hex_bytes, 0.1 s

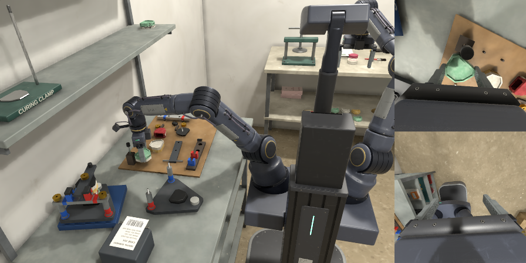R 632 487 1248, 0 100 0, 96 0 -27, 110. L -283 743 1047, 0 100 0, -6 0 100, 67. Base. Camera 799, -4 53 85, 100 7 0

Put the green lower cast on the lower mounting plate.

8008008008008008000008017F775B800800800711800800800
